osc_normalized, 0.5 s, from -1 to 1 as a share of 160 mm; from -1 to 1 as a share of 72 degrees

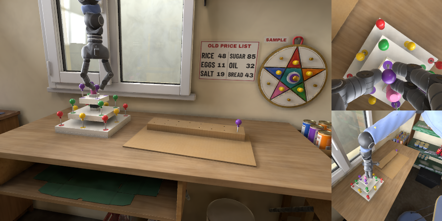R 739 -37 1053, -2 1 -100, -48 88 1, 14, tips 0 -19 176, 15 18 177, -15 17 178. Base. Camera -104 -498 1196, 95 17 -26, 19 -98 2

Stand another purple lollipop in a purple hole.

[0.000, 0.000, 0.000, 0.000, 0.000, 0.000, 0.73, 0.000, -0.068, 0.016, 0.000, 0.053, 0.013, 0.000, 0.064, 0.015, 0.000, 0.000, 0.000]
